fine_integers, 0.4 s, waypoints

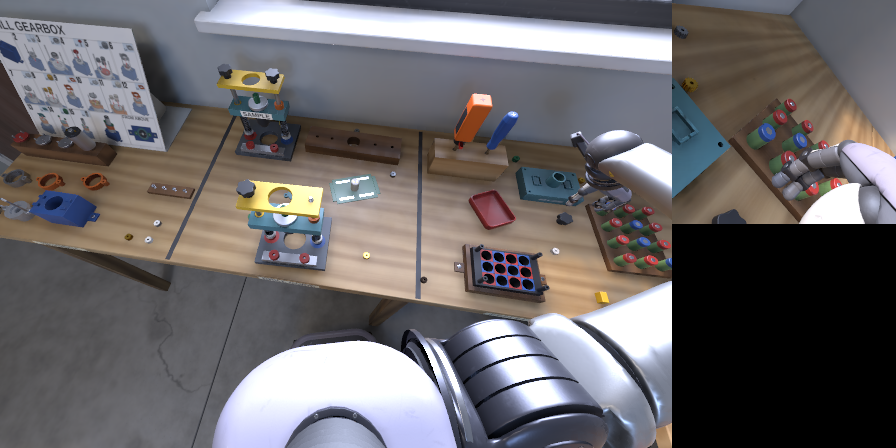R 376 -623 84, 0 0 -100, -24 -97 0, 48, tips 12 9 105, 20 69 105, 6 70 105, -8 34 56. Base. Head -6 63. Camera 113 -10 615, 45 -4 -89, -10 -99 0
37586,-62340,8371,31164,-3872,29,4784,1244,910,10452,1984,6948,10542,554,6960,10475,-824,3399,5553,0,0,0,-1005,10984

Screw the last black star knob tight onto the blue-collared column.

37305,-62538,2392,31167,-3879,28,4834,1196,913,10458,1979,6936,10543,550,7052,10477,-823,3399,5563,8,18,2,-988,10956
